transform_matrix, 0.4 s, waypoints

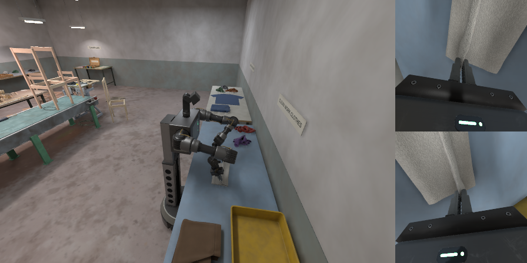R 404 -145 65, 41 -1 -91, 91 -2 41, 4. L 407 119 65, 41 -1 -91, -91 3 -41, 6. Base. Camera 416 -1231 1180, -18 84 -50, 98 22 2
right matrix: 0.028 0.911 0.412 0.404 1.000 -0.024 -0.013 -0.145 -0.002 0.412 -0.911 0.065; gripper: 0.004
left matrix: -0.030 -0.910 0.414 0.407 -1.000 0.029 -0.010 0.119 -0.003 -0.414 -0.910 0.065; gripper: 0.006
base: 0.000 0.000 0.000

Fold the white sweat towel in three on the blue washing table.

right matrix: 0.026 0.870 0.492 0.387 1.000 -0.020 -0.018 -0.145 -0.006 0.492 -0.871 0.042; gripper: 0.002
left matrix: -0.031 -0.867 0.497 0.388 -0.999 0.030 -0.009 0.120 -0.007 -0.497 -0.868 0.042; gripper: 0.007
